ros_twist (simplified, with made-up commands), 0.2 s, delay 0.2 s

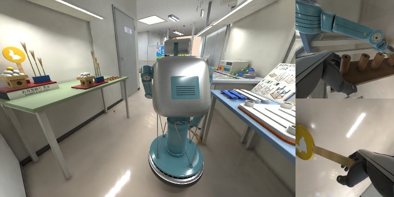R 427 -295 182, 80 -45 -41, 3 70 -71, 27, tips 15 26 124, 21 68 126, 4 67 126. L 390 -198 504, 70 -20 -69, 24 97 -5, 71, tips 16 -4 125, 21 -93 125, 4 -86 126. Base. Camera -710 245 1036, 93 -1 -37, -2 -100 -1

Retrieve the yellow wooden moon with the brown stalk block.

right_twist: {linear: {x: -0.044, y: 0.009, z: -0.005}, angular: {x: 0.05, y: -0.01, z: -0.20}}
right_gripper: {position: 0.027}
right_thumb: {thumb_x: 0.000, thumb_y: 0.000, thumb_z: 0.000}
right_index: {index_x: 0.000, index_y: 0.000, index_z: 0.000}
right_middle: {middle_x: 0.000, middle_y: 0.000, middle_z: 0.000}
left_twist: {linear: {x: 0.000, y: 0.000, z: 0.000}, angular: {x: 0.00, y: 0.00, z: 0.00}}
left_gripper: {position: 0.055}
left_thumb: {thumb_x: 0.000, thumb_y: 0.000, thumb_z: 0.000}
left_index: {index_x: 0.000, index_y: 0.000, index_z: 0.000}
left_middle: {middle_x: 0.000, middle_y: 0.000, middle_z: 0.000}
cmd_vel: {linear: {x: 0.000, y: 0.000}, angular: {z: 0.00}}
